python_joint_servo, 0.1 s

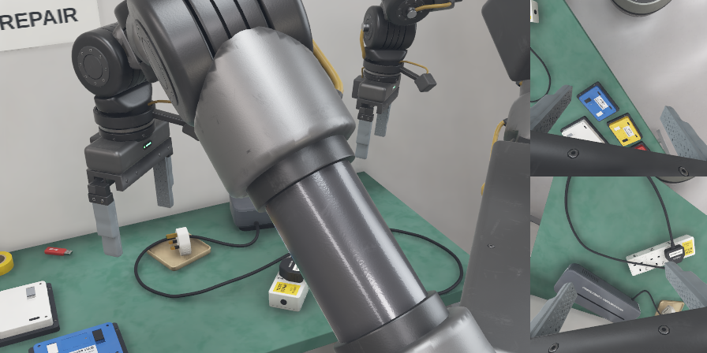R joints 5 123 -3 118 -69 30 126, 350 -537 253, 8 5 -100, 5 100 5, 110. L joints 142 -15 -135 74 -40 63 -172, 526 -43 329, 0 0 -100, 0 100 0, 110. Torso joints 631. Camera 119 514 735, 35 -82 -46, -93 -38 -3
right.servo_j([0.082, 2.153, -0.059, 2.054, -1.199, 0.524, 2.191])
right.gripper.move(0.110)
left.servo_j([2.480, -0.266, -2.349, 1.292, -0.698, 1.101, -3.000])
left.gripper.move(0.110)
torso.move(0.631)

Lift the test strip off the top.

right.servo_j([0.202, 2.104, -0.188, 2.037, -1.210, 0.505, 2.116])
left.servo_j([2.480, -0.267, -2.349, 1.293, -0.698, 1.100, -3.000])
